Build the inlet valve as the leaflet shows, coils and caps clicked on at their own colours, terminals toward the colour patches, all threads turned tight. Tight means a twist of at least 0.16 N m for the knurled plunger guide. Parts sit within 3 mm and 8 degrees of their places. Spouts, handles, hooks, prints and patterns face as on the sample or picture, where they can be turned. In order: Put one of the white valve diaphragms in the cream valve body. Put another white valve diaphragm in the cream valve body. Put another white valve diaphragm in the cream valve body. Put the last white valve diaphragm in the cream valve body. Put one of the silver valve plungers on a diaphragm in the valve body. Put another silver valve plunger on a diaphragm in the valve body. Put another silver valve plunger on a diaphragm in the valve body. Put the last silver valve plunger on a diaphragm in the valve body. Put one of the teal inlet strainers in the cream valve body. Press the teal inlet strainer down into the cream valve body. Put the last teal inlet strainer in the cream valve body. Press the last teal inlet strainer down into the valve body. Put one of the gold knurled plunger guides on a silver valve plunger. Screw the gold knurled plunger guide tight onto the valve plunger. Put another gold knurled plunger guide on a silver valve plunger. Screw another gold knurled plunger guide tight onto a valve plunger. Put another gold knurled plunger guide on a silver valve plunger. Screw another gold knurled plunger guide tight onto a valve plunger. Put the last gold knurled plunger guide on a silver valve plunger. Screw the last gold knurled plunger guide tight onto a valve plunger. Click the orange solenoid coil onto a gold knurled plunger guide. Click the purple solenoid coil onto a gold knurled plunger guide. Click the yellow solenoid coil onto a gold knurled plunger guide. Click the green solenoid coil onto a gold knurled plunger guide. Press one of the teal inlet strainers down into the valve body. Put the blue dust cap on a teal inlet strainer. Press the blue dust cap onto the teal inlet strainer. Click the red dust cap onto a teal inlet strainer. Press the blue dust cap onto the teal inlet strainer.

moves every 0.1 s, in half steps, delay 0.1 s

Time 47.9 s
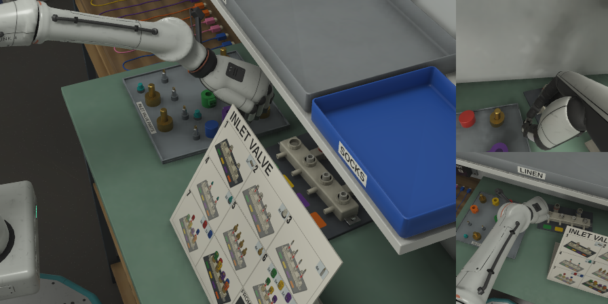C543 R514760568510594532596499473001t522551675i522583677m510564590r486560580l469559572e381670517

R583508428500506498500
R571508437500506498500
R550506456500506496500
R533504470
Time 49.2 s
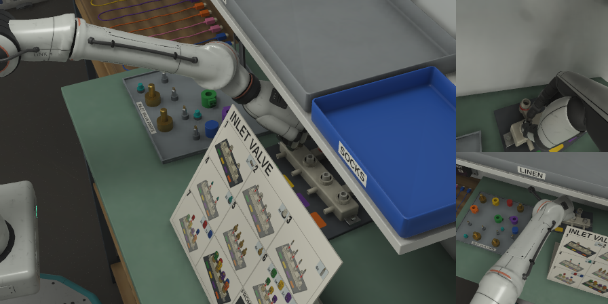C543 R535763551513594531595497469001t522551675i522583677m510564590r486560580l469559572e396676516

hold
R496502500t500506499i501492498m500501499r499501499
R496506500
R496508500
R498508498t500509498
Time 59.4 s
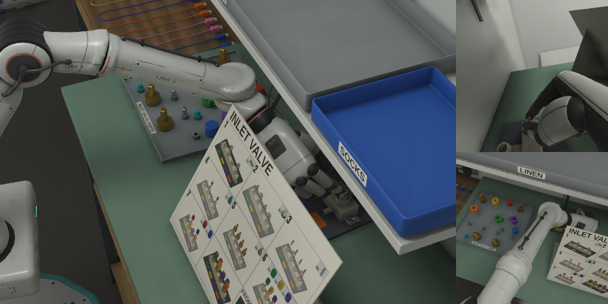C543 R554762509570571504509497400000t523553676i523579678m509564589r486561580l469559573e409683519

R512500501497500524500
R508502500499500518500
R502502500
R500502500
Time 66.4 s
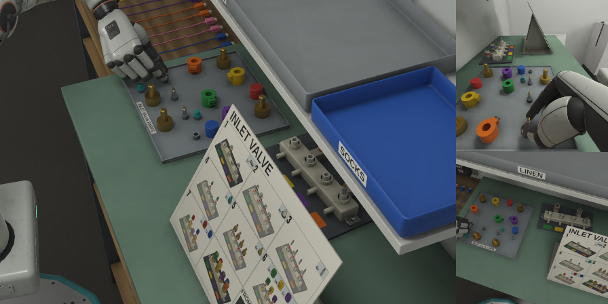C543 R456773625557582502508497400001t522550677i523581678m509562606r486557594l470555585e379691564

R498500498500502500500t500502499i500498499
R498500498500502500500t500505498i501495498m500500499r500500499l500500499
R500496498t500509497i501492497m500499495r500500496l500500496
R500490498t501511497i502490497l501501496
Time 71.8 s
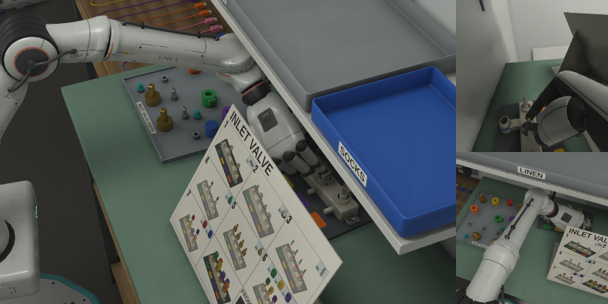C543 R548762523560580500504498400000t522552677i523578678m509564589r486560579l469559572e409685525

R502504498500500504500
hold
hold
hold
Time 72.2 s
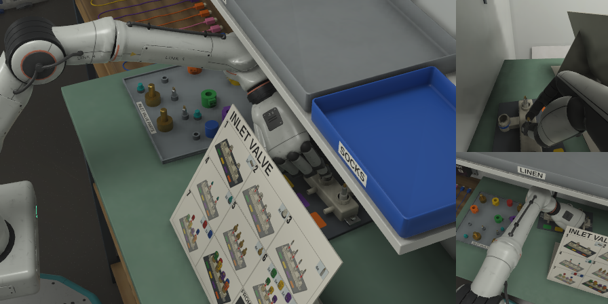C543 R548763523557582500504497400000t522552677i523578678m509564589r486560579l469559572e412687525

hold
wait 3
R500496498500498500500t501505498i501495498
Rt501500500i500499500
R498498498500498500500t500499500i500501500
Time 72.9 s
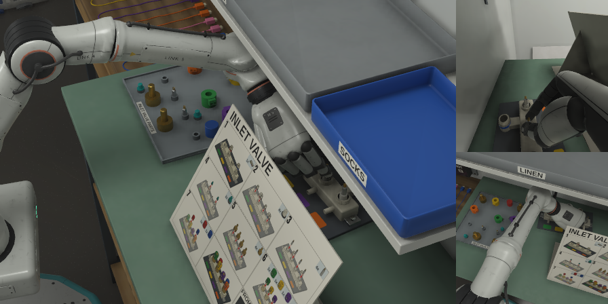C543 R548763523557582500505497400000t522552677i523578678m509564589r486560579l469559572e412687525

R498498498500498500500t500499500i500502500
R498498498500496500500t500498500i500502500
R496496500t500498500i499503500
R488490505t500493500i499509500m500498506r500500504l501498504
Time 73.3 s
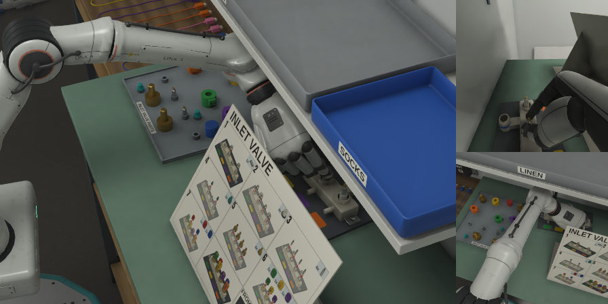C543 R548763523557582502507497400002t522549677i523581679m510564589r486560579l469559572e411686525

R477484513t500488500i499514500m500499506r500498505l500498504
R457480528500498500500t500488500i499514500m499499510r500496506l501497508
R436480543500496500500t500493500m499500506r500498507l500499505
R417482558500494500500m499501505r500499506l500500504
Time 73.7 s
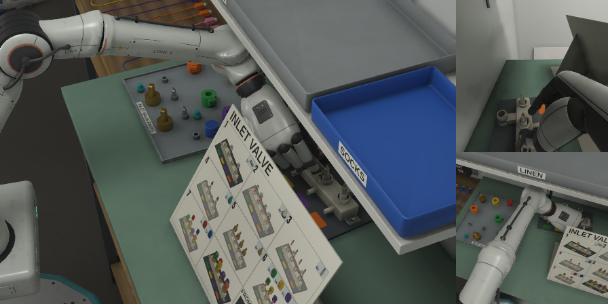C543 R539759530557582503509497400022t522536677i522597678m509562599r486557587l469556580e403681525

R405488565500494500500m500500503r500501505l501500502
R399494573500492500500m500500503r500500503l501500502
R400498577500490500500m500500503r500500503l501500502
R404502577500488502500m500500503l500500502
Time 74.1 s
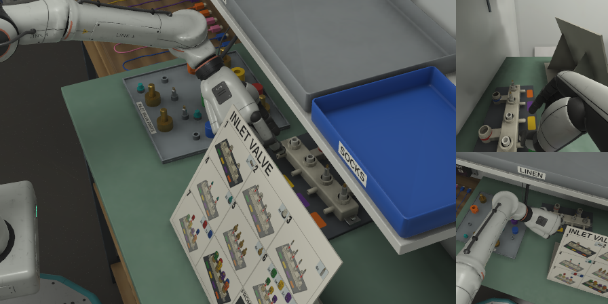C543 R521758543558581505513497401023t522536677i522598679m509562602r486557592l470556582e392675525

R406504581500484502500l500499502
R410506578502482504500m500499502
R410510580502480504500
R412512580500480504500
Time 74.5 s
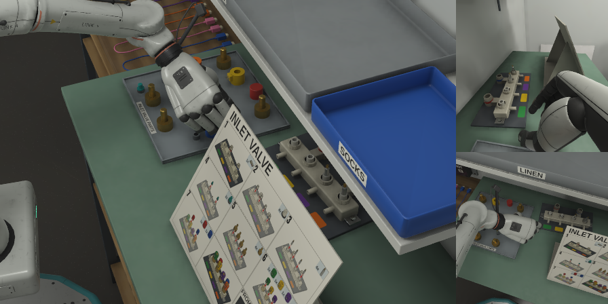C543 R501759561557582512525497403023t522536677i522598679m509562605r486557594l469555584e380671524

R414510580500480504500
R414508580500478504500
R412508580500476504500
R412508580500476506500
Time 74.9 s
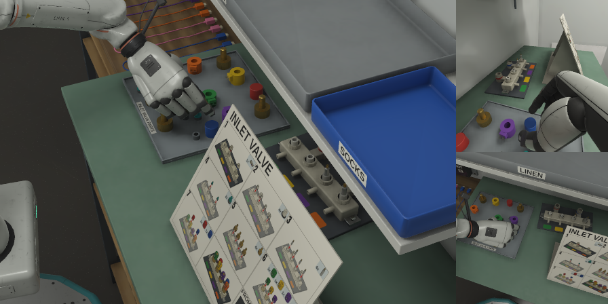C543 R481761580553582519540496408023t522536677i522598679m509561606r486557594l469555585e372669523

R415508576500478506500
R423504570500480504500
R435504559498482504500
R452504544500486504500
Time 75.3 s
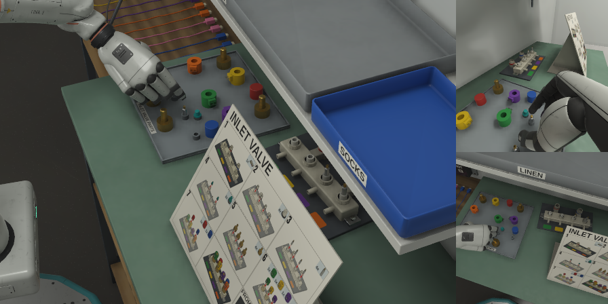C543 R464763596549583526553496415023t522536677i522598679m509561606r486557594l469555585e367669523

R471504529500492504500
R487502515
hold
R500498498502498502500
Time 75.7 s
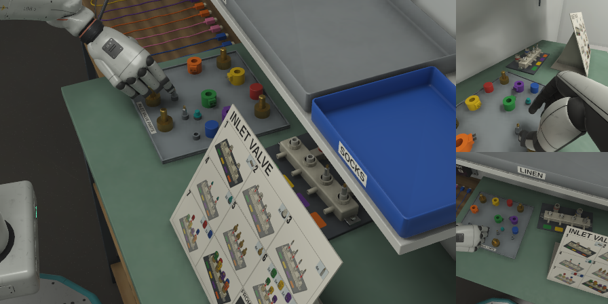C543 R458764602546584528557496418023t522536677i522598679m509561606r486557594l469555585e367669524

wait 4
R500500498
hold
hold
hold
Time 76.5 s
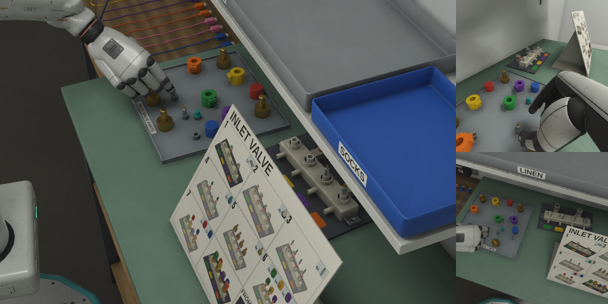C543 R458764602545585529558497418023t522536677i522598679m509561606r486557594l469555585e366669524

R506508502t500506500i500493500
R510518506t500512500i501487500
R514526507t500504499i500495499m500500499r500500499
R516528509t500508498i500492497m500500496r500501497l501501497
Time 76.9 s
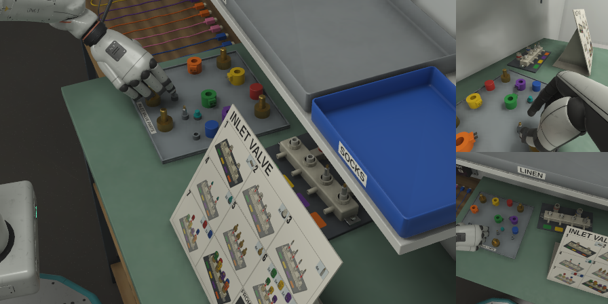C543 R460767603545585528558497418009t522544677i522588678m509561605r486557594l469555585e368670527

R516526509t500503500i500497500m500501500r499500500l501500500
R512522507t500501501i500499501r500500501
R510514506t500501501i500500501m500500502
R506510502t500502499i500497499
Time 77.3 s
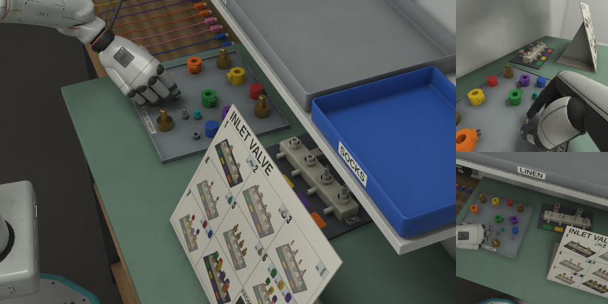C543 R463772605545585528558497418006t522546677i522586678m509562605r486557593l470555584e370671531

R502504500t500502500i500499500
hold
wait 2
Rt500502500i500497500
R500498498500502500500t499505500i500495500
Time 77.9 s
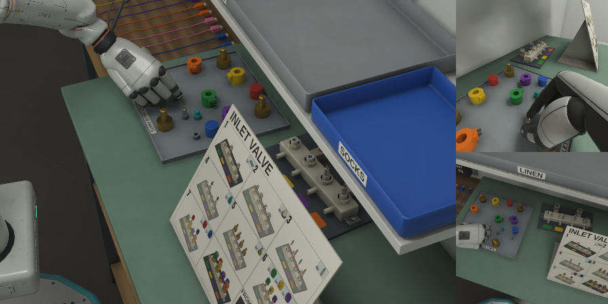C543 R464773605545585529558497418004t522548677i522585678m509562605r486557594l470555584e371671532

R500498498500504500500i500495500
Rt500505500i501495500
R500500500500502500500t500501499i500498499
R500498498500504500500t501505498i501495498m500500499r500500499l500500499
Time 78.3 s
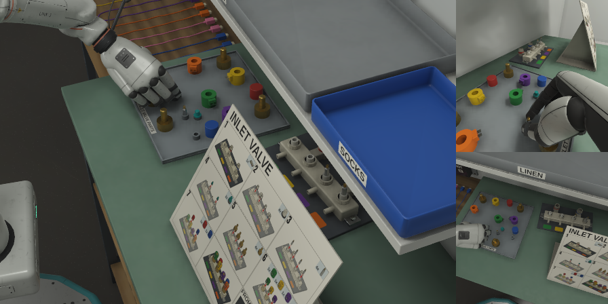C543 R464773605546585528556497417000t521552677i523580679m509562605r486557594l470555584e371672533

R500496498t501509497i501492497m500499495r500500496l500500496
R500490500t501511497i501491497l501501496
R500480498t501510497m500500495r500500496l501501496
R500470496m500500495r499500496l501501496
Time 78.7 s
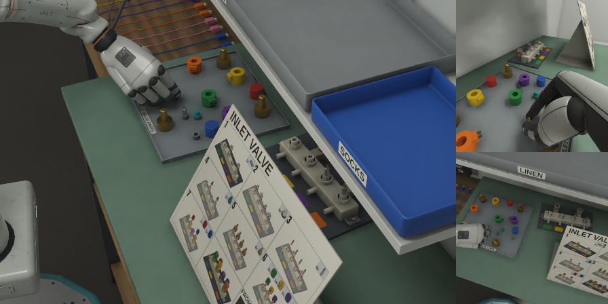C543 R464772606546585527555497416000t521553676i523579678m509561601r486557590l470556581e372672533

R510466490500500498500r499500496
R523464483502502498500m500500496r500501496l500501497
R543462468502502498500m500500496r500501496l500501497
R560460451502502496500
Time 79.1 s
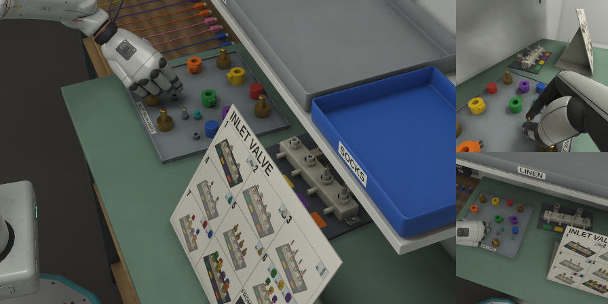C543 R467764603547584527554497416000t521553676i523580678m509562595r486558585l470557576e371670528

R575466436502504498500m500500496r500501497l500501497
R585474426
R586486420500502498500m500501497r499502498l500501498
R586494416500502498500
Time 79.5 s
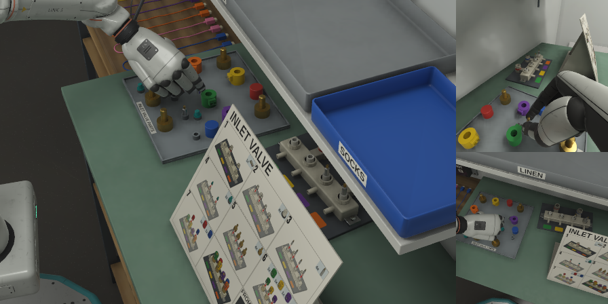C543 R484758589548584527553497415000t521553676i523580678m509562591r486559581l469558573e372669523

R584498416m500502498r499502499
R586500414498502500500
R586502414
R586504416498504498500
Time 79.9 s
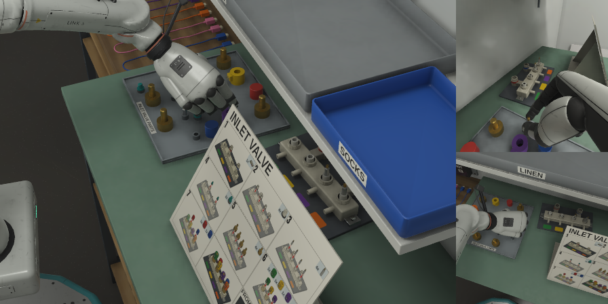C543 R501758573547584527553498415000t521553676i523580678m509564589r485560580l469559572e375670521

R586502416498504498500
R586500418
R588498420498504498500
R585498424
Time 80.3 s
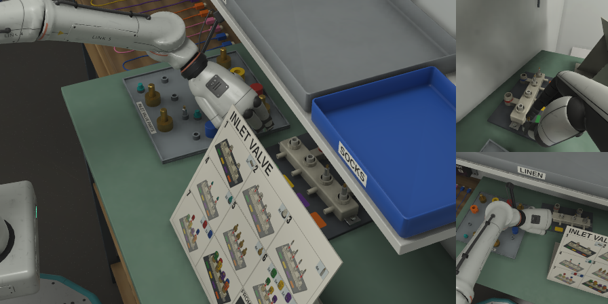C543 R520759555547585526552497414000t521553676i523580678m509564589r485561580l469559572e384672520

R577498432500504498500
R563498443500504498500
R546498460
R531498473
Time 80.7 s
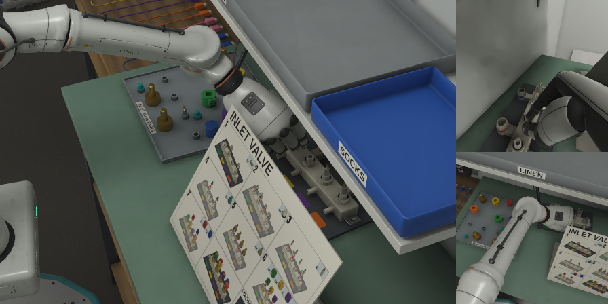C543 R537759540547585524550498413000t521553676i523580678m509564589r485561580l469559572e394675520

R513500487500502498500
hold
hold
hold
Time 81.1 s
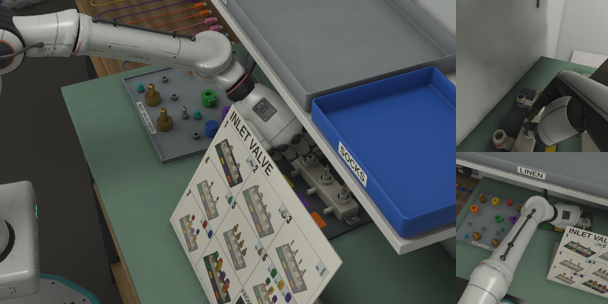C543 R541759537547585524549497413000t521553676i523580678m509564589r485561580l469559572e397676519

hold
hold
hold
R498498500
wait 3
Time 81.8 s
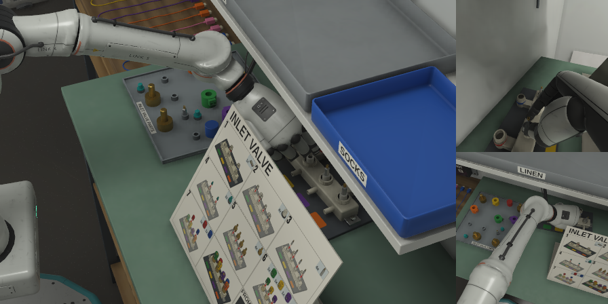C543 R541759537548585524549497413000t521553676i523580678m509564589r485561580l469559572e397676519

R494504496503500488500
R490510496507500478500
R490510496511500477500
R492510496511500481500
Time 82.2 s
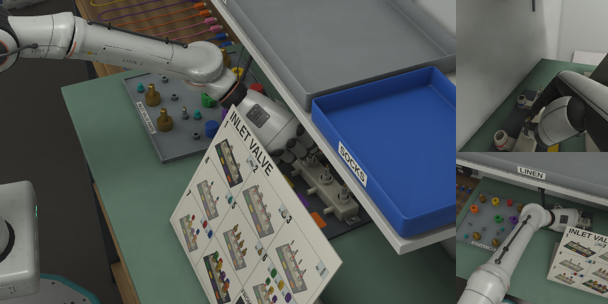C543 R541760537556578527549495413000t521553676i523580678m509564589r485561580l469559572e395675519

R494506496507500488500
R494504498
R496500496
R494500496500502502500
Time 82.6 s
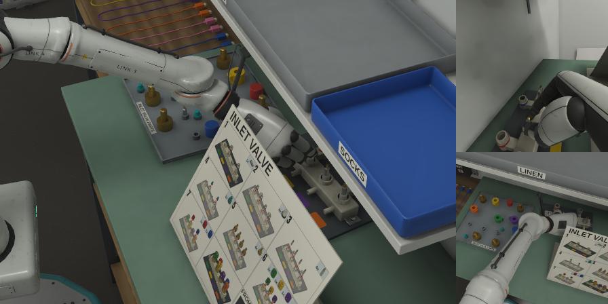C543 R540762536562573530548495413000t521553676i523580678m509564589r485561580l469559572e392674518

R500498498494502510500
R506496502489500519500
R508498506487500523500
R508500508489500521500
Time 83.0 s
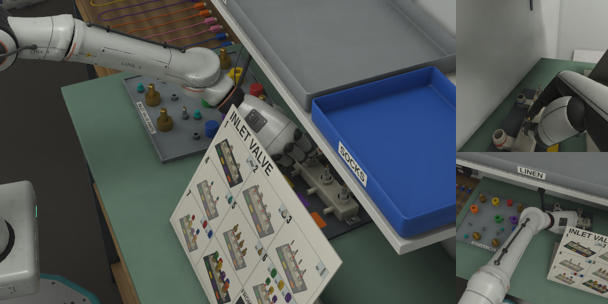C543 R540762536555580525548495412000t521553676i523580678m509564589r485561580l469559572e394675519

R504504506493500512500
R500504500
hold
hold
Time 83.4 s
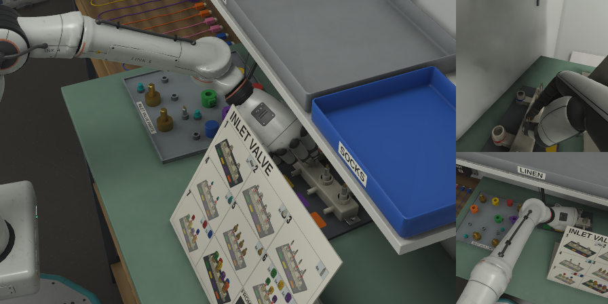C543 R541763537548585522548495413000t521553676i523580678m509564589r485561580l469559572e398677520

hold
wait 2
R498498498500498500500t501506498i501493498r500501499
R498498498500496500500t500502499i500498499r500500499
Rt500499500i500501500r500499500
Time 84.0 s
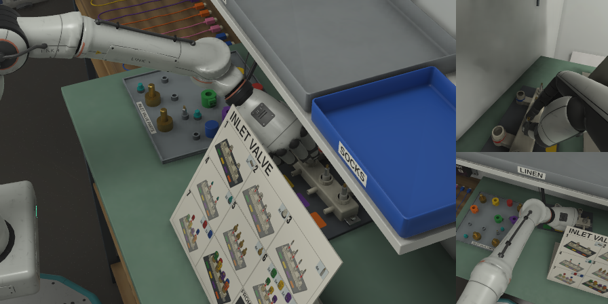C543 R541763537548585522549495413000t521553676i523580678m509564589r486561580l469559572e398677520

R500498500500498500500t500499500r500499500
R500498500500498500500t500499500i500502500
R498496498500496500500t500498500i499503500r500501500
R496482500500496500500t500494500i499506500m500499502r500500502l500499502
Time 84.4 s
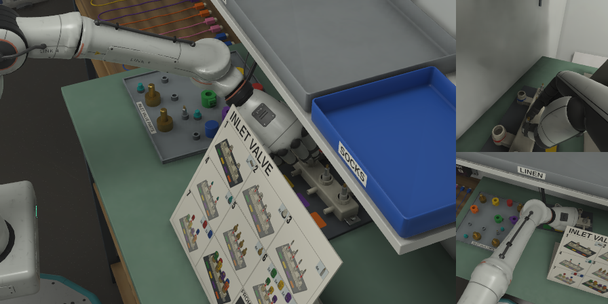C543 R541763537548585523551495414000t521551676i523581678m509564589r486560580l469559572e398677520

R492464502500494500500t501489500i499511500m500500503
R482456509500486502500t500487500i499513500m500498509r500498508l500499506
R473458515498476504500t500491500m499499506r500498505l501499504
R461468524496464504500m499499509r500499503l501498508
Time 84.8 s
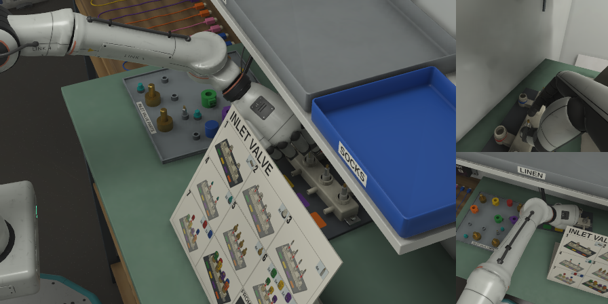C543 R539757538546585526556495417016t521541676i522593678m510563594r486559584l468558575e394675518

R451476530496456506500m499500508r500500503
R447484533496452506500l501499505
R447490533496452504500r500500503
R449496530498456502500m500500502r500500503
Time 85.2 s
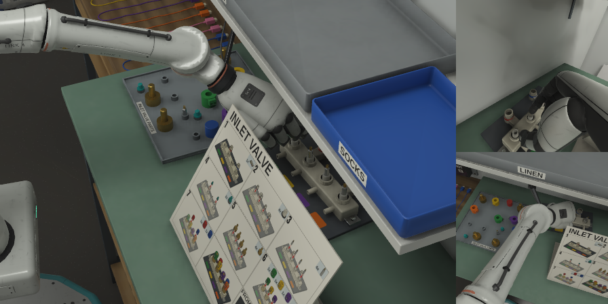C543 R529752545533588535578495438022t521536676i522598678m509562604r486558589l469556583e384671514

R455498528500462502500r500500503
R459500528500464502500
R459500528500466502500r500499502
R457500528500466502500
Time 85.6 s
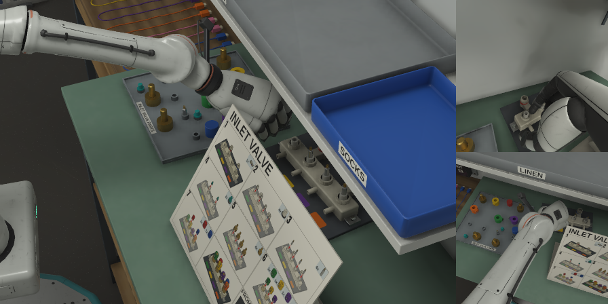C543 R519752552520589541593495465022t521536676i522598678m509561605r486558593l470555584e377669512

R459500528502466502500
R457504530502464502500
R454506534502460502500
R452504536502458502500
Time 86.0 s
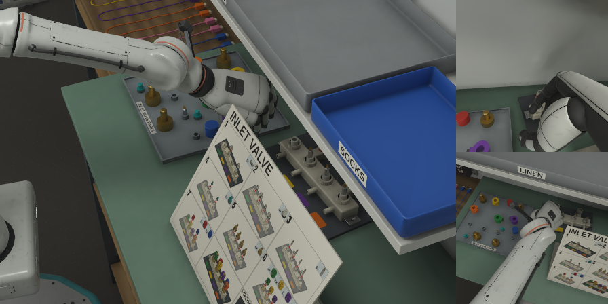C543 R509753559509589544599496490022t521536676i522598678m509561605r486557594l470555584e374668511

R448506541502454502500
R444508545502448502500
R442510549502444502500
R444510547502444502500
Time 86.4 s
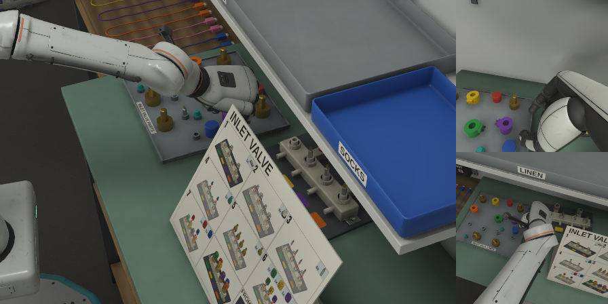C543 R497755568493590544597496524022t521536676i522598678m509562605r486557594l470555584e374668510

R446514547500444502500
R450516544500444502500
R454520540498448502500
R458522536498454500500
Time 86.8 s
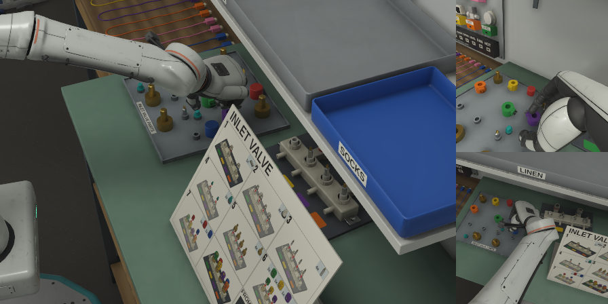C543 R485758578476590536579496561022t521536676i522598678m509562605r486557594l470555584e381670512

R463522530500466500500
R473522521500480502500
R484516511500490502500
R492506504
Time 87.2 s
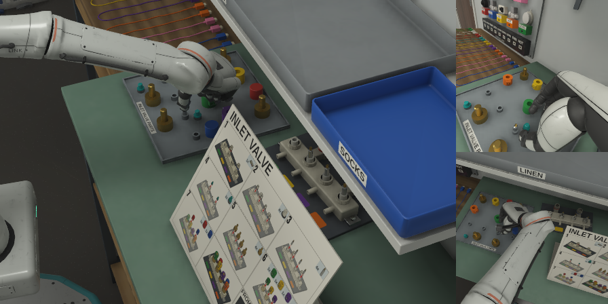C543 R478763584469591527561497579022t521536676i522598678m509562605r486557594l470555584e387672514

hold
hold
R494508500i500498500
R490518502t500506500i500493500
